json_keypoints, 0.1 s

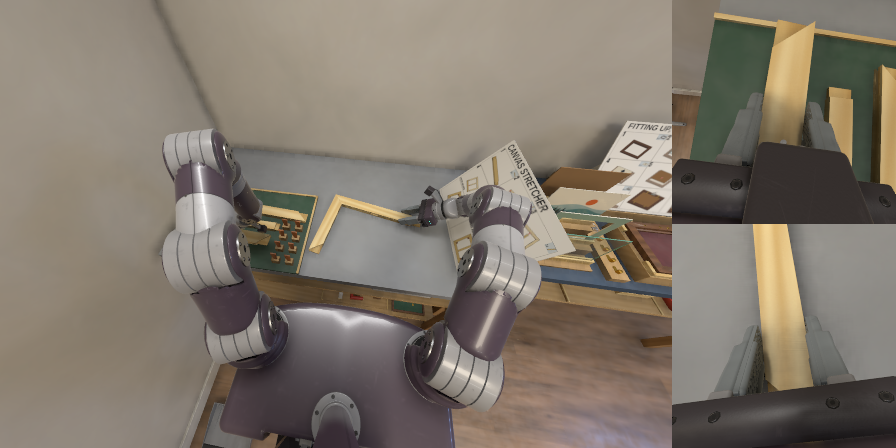R 562 -174 24, 16 75 -64, 98 -21 0, 40. L 370 469 72, 4 71 -70, 100 -6 0, 40. Base. Camera 14 11 735, 55 8 -83, 15 -99 0
{"right": {"points": [543.0, -264.0, 100.5, 532.7, -167.6, 23.7, 591.1, -180.0, 23.4]}, "left": {"points": [365.1, 384.2, 156.6, 400.0, 467.5, 72.1, 340.4, 470.9, 72.0]}, "base": [0.0, 0.0, 0.000]}

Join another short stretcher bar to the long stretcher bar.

{"right": {"points": [542.8, -264.1, 100.5, 537.7, -168.8, 23.7, 586.1, -179.1, 23.6]}, "left": {"points": [360.3, 362.8, 188.2, 394.7, 444.5, 103.6, 345.5, 450.2, 103.5]}, "base": [-0.1, 0.1, 0.000]}
